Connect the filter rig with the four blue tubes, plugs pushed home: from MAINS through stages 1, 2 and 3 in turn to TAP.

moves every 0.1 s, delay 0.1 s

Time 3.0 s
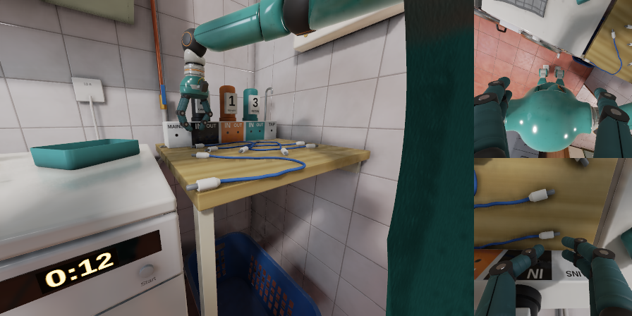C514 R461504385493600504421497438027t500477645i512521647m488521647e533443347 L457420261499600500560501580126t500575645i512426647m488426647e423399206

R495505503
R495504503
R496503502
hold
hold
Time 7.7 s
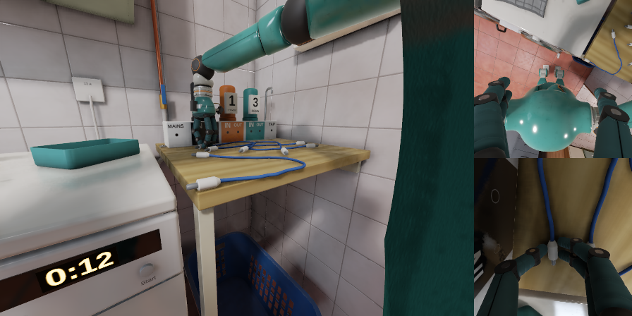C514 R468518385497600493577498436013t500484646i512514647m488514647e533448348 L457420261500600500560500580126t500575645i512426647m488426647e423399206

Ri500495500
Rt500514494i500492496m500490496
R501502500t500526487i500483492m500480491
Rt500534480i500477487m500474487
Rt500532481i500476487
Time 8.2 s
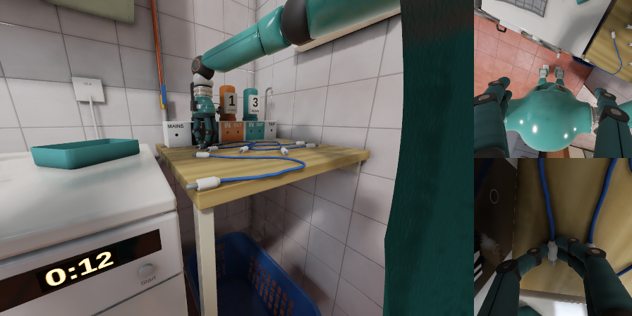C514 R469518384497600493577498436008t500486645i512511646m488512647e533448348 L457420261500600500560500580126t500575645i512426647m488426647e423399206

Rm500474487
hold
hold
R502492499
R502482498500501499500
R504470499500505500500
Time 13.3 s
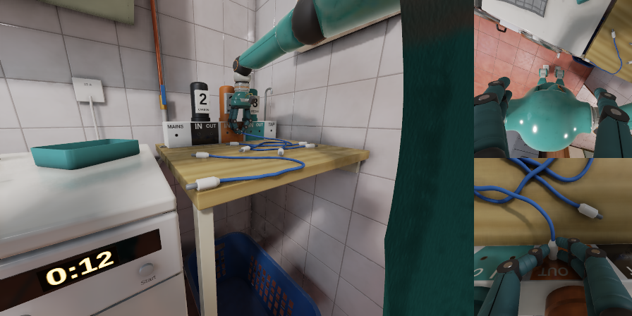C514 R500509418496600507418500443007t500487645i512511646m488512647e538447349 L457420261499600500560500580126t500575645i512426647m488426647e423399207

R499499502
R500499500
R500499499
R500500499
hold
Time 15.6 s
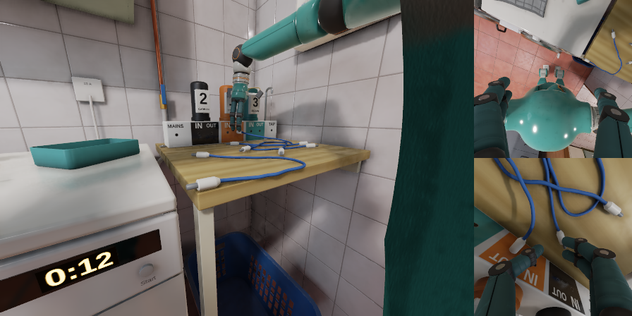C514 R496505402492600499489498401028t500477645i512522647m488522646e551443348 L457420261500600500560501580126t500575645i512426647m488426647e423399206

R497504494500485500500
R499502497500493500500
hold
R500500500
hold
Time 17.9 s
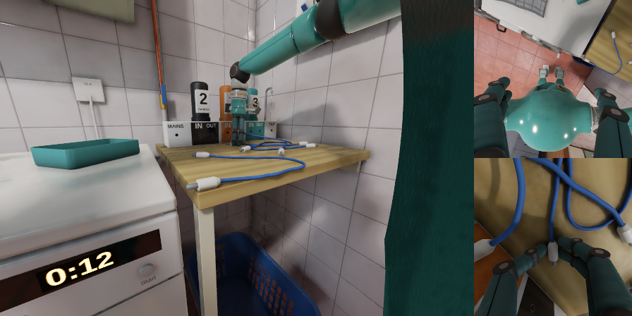C514 R495518399493600496513497401016t500482645i512515647m488515646e550445348 L457420261500600500560500580126t500575645i512426647m488426647e423399206

Rt500504500i500495500m500496500
Rt500499500i500495500m500501500
Ri500495500m500501500
Rt500512495i500492496m500491496
Rt500524489i500483492m500481492
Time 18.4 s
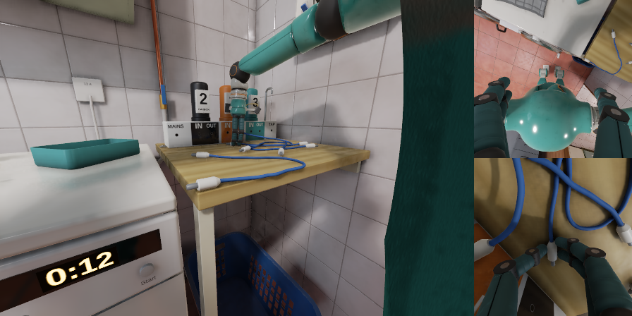C514 R495518399493600496513497401012t500483645i512511647m488514647e550445348 L457420261500600500560500580126t500575645i512426647m488426647e423399206

Rt500532482i500477488m500475488
Ri500477487
hold
hold
R500492500
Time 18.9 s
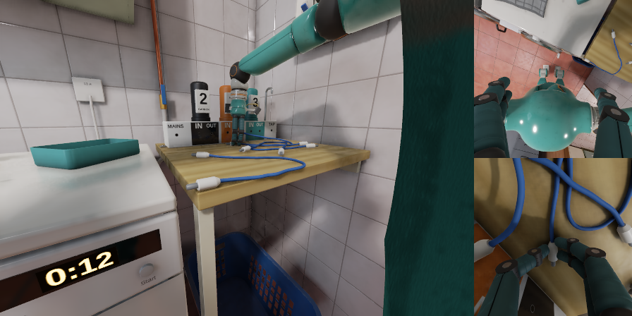C514 R495518399493600496513497401007t500487644i512510646m488512646e550445348 L457420261500600500560500580126t500575645i512426647m488426647e423399206

R499482500500501500500
R496470498500506500500
R492465495500512500500
R483476491500522500500
R476491488501531500500
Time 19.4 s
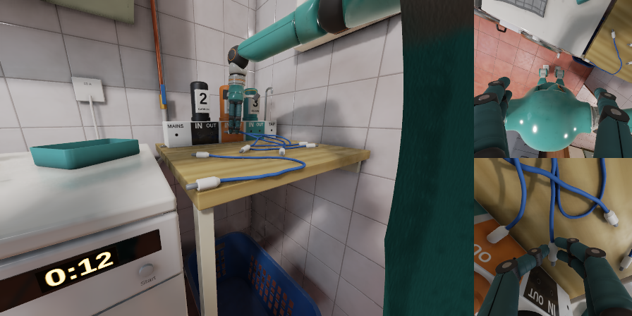C514 R492505397493600498495497400007t500487644i512510646m488512646e551442347 L457420261499600500560501580126t500575645i512426647m488426647e423399206

R473499486501536500500
R473500486501537500500
R471501485502537500500
R470503485502536500500
R471505486501532500500
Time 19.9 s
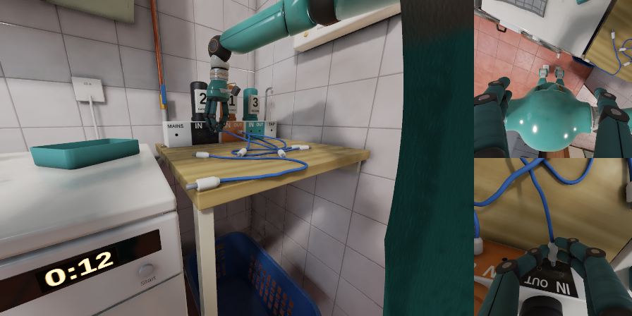C514 R478505390493600505439500421007t500487644i512510646m488512646e546439347 L457420261499600500560501580126t500575645i512426647m488426647e423399206

R475507490500527500500
R482508499500516500500
R489508506500506500500
R495506506
hold
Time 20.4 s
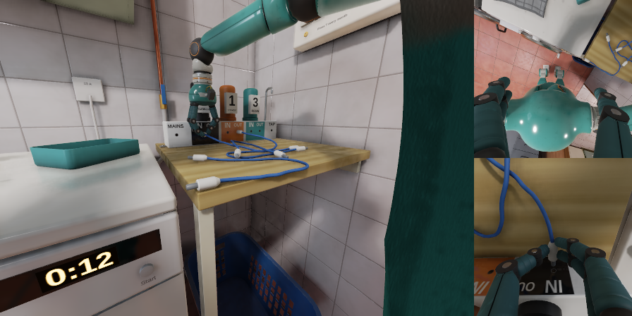C514 R468509388495600507417500444007t500487644i512510646m488512646e535438346 L457420261499600500560501580126t500575645i512426647m488426647e423399206

hold
hold
hold
R500500500500501500500
R499499501
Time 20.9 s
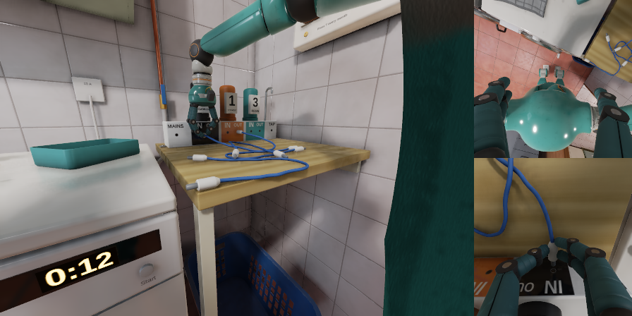C514 R468509388495600507417500444007t500487644i512510646m488512646e534438346 L457420261500600500560501580126t500575645i512426647m488426647e423399206

R498499503
R498499505501500500500
R497499505
R497499505
R497500505
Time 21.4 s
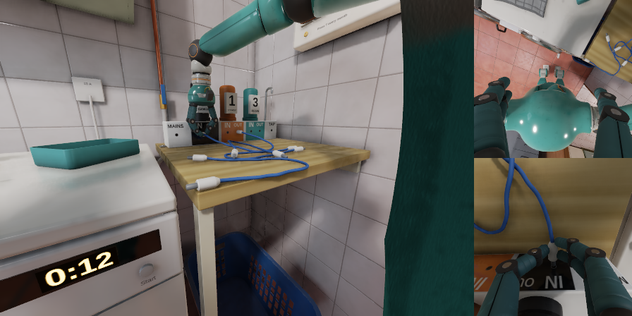C514 R467508391495600508417500445007t500487644i512510646m488512646e531439346 L457420261500600500560501580126t500575645i512426647m488426647e423399206

R497500505
R497500505
R497500505
hold
hold
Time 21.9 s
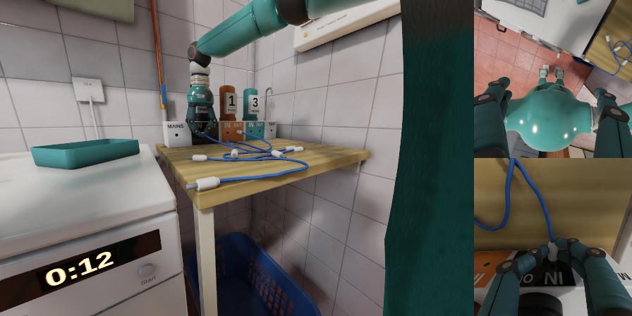C514 R466509392496600507417500445007t500487644i512510646m488512646e529440346 L457420261499600500560500580126t500575645i512426647m488426647e423399206

hold
R497499506
R495499509
R494500509
R494499510
R494499510
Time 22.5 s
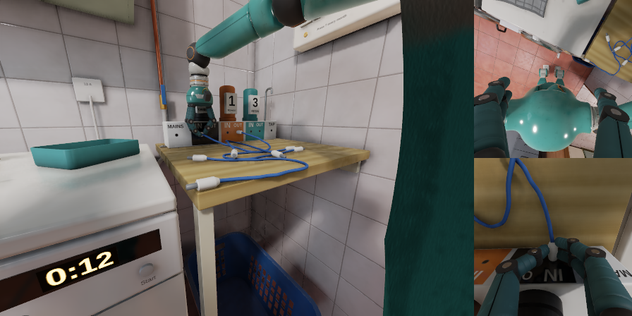C514 R465509394496600507417500445007t500487644i512510646m488512646e526441345 L457420261499600500560500580126t500575645i512426647m488426647e423399206

R496500508
hold
hold
R497499505
R499499502
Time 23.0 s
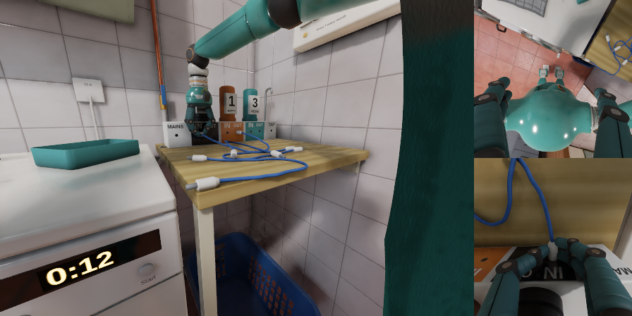C514 R464509395496600506417500445007t500487644i512510646m488512646e524441345 L457420261499600500560500580126t500575645i512426647m488426647e423399206

R500499501
R501499499
hold
hold
hold
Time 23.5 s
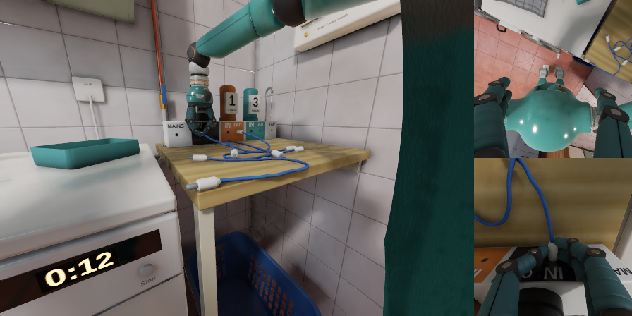C514 R464509394495600508417500445007t500487644i512510646m488512646e527440345 L457420261500600500560501580126t500575645i512426647m488426647e423399206

hold
R500500501
R499500502500500501500
R497500504
R496500506
R495499508
R494499510
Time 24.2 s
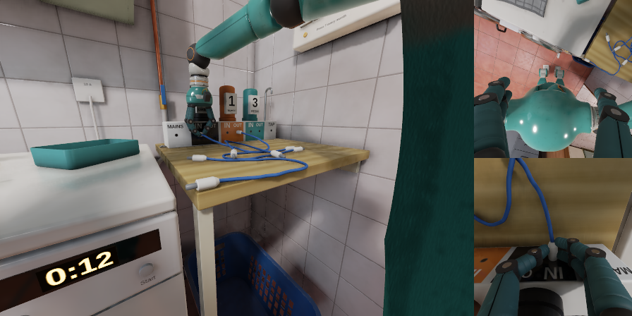C514 R464509395495600506417500445007t500487644i512510646m488512646e525441346 L457420261499600500560500580126t500575645i512426647m488426647e423399206

hold
R495499509
R497500506
R499500502
R500500501
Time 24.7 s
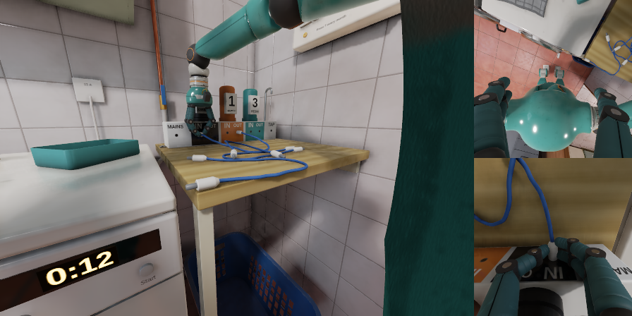C514 R464509395495600507417500445007t500487644i512510646m488512646e525441345 L457420261499600500560500580126t500575645i512426647m488426647e423399206

R500500500
R500500500
hold
hold
R499500501501500500500
R498500502502500501500
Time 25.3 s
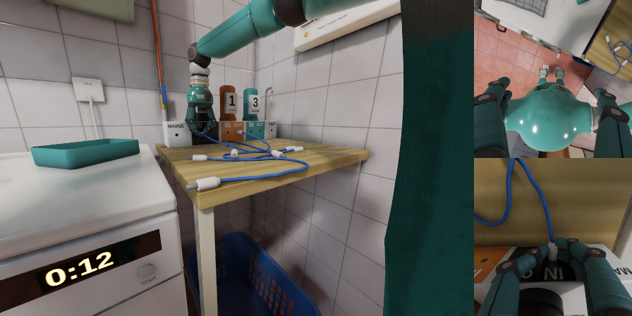C514 R464509394494600508417500445007t500487644i512510646m488512646e527440345 L457420261500600500560501580126t500575645i512426647m488426647e423399206

R497500504
R496500507
R495500509
R494500510
hold
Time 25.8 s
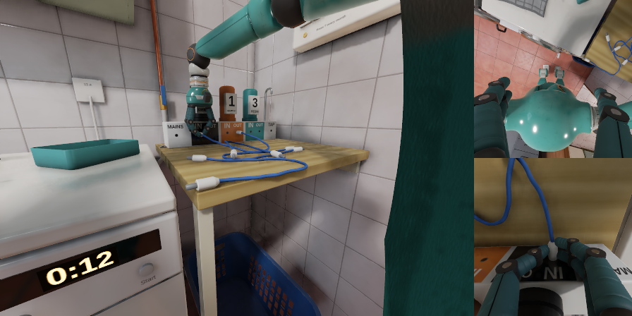C514 R464509395495600508417500444007t500487644i512510646m488512646e526441346 L457420261499600500560500580126t500575645i512426647m488426647e423399207

R495500509
R497500506
R498500503
R499501501
R500501500
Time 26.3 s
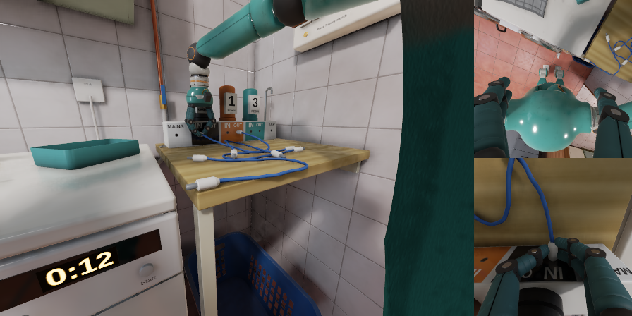C514 R464509394494599509417500444007t500487644i512510646m488512646e527440345 L457420261499600500560500580126t500575645i512426647m488426647e423399206

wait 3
Rt500526485i500480489m500478489
Rt500513493i500492495m500490495
Rt500497500i500506500m500504500
Rt500491501i500511501m500509500
Rt500490502i500512502m500509501
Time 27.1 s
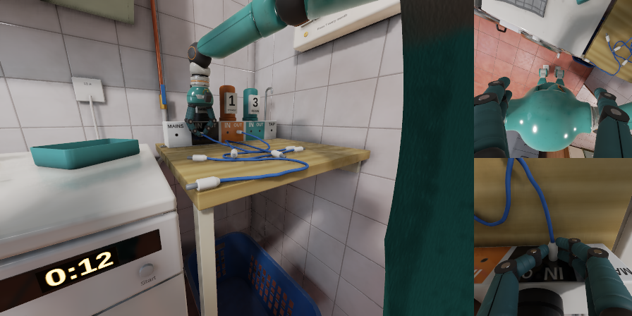C514 R464509394493599509417500445015t500483644i512515646m488516646e528440345 L457420261500600500560501580126t500575645i512426647m488426647e423399206

Rt500492502i500508501
Rt500497500i500503500m500503500
hold
Rt500501500i500499500m500499500
hold
R501495499
R502486496
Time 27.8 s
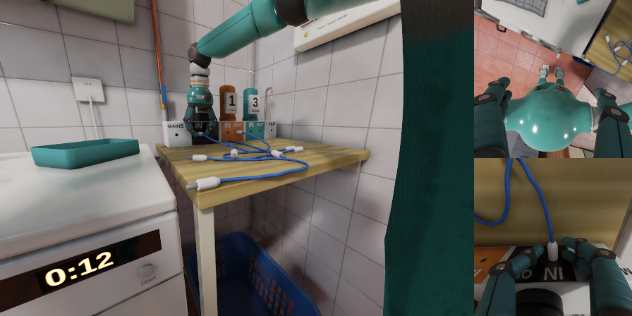C514 R464509394494599509417500445027t500477646i512522647m488521647e529440345 L457420261500600500560501580126t500575645i512426647m488426647e423399206

R506479491500495500500
R511475484500486500500
R516479478499474500500
R519490474498463500500
R521498472498457499500
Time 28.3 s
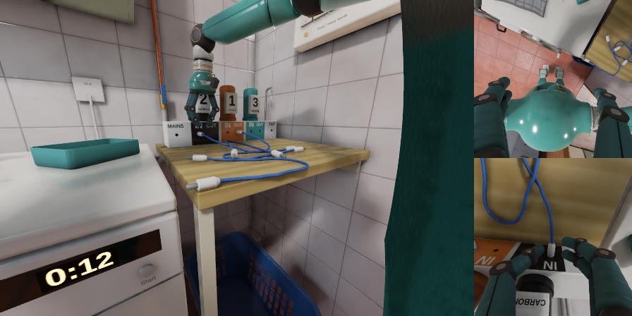C514 R470498386491599507436500424027t500477646i512522647m488521647e542436345 L457420261500600500560500580126t500575645i512426647m488426647e423399206

R521500471499454499500
R520500471499454499500
R520500471498454499500
R520500472498454499500
R520499472499454499500
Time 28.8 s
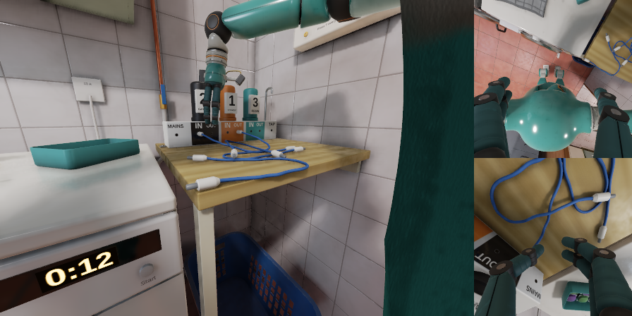C514 R480498372491600499507499400027t500477646i512522647m488521647e556439345 L457420261500600500560500580126t500575645i512426647m488426647e423399206

R520503471499454499500
R520508471499454499500
R519514474499457499500
R517518477500462499500
R513518481500470499500
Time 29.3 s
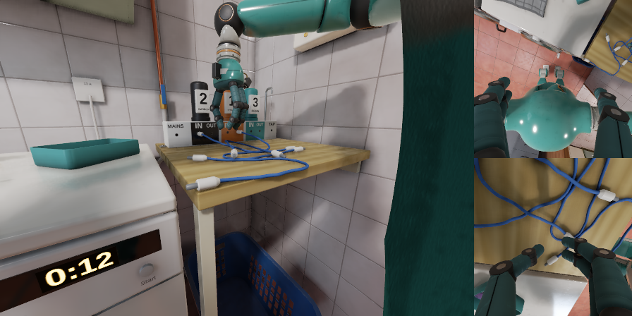C514 R491501357497600492579498439027t500477646i512522647m488521647e566443344 L457420261500600500560500580126t500575645i512426647m488426647e423399206

R508513487500479499500
R505508493500488500500
hold
hold
hold
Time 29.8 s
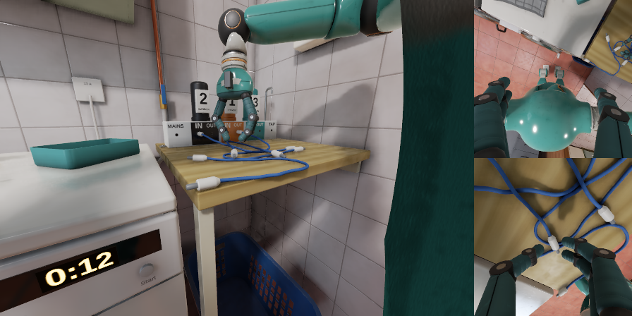C514 R496507351500600493595498470027t500477646i512522647m488521647e570445344 L457420261500600500560500580126t500575645i512426647m488426647e423399206

R499503499502496498500
R499507498505491497500
R498512497507488498500
R498516497507489499500
R500517498505493499500
